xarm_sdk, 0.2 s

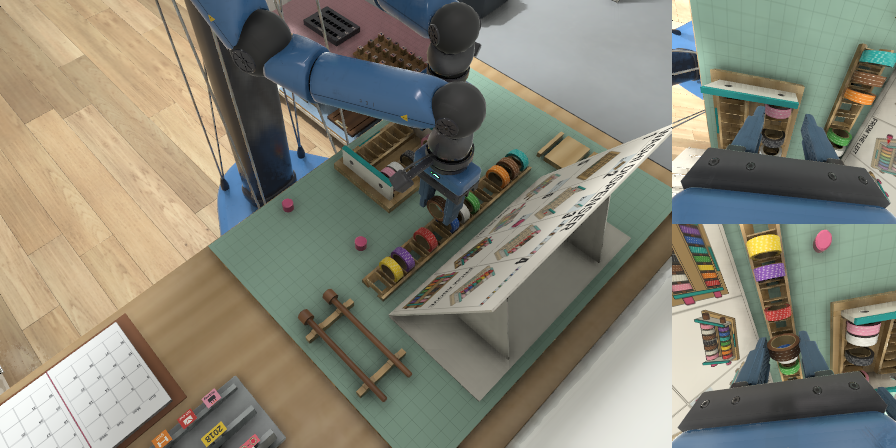R 568 -55 101, 0 0 -100, -100 0 0, 42. L 449 79 97, 1 0 -100, 100 0 1, 52. Base. Camera 856 -507 832, -44 34 -83, 67 74 -5
right.set_servo_cartesian([567.9, -55.1, 100.5, -179.8, 0.2, -90.0])
right.set_gripper_position(378)
left.set_servo_cartesian([448.7, 79.0, 97.2, 179.7, 0.0, 89.7])
left.set_gripper_position(471)
base.move(0.0, 0.0, 0.0)

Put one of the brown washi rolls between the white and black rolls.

right.set_servo_cartesian([547.1, -46.1, 118.2, -180.2, -0.1, -90.0])
right.set_gripper_position(345)
left.set_servo_cartesian([476.9, 94.7, 100.9, 179.8, -0.1, 89.7])
base.move(0.1, 0.1, 0.0)
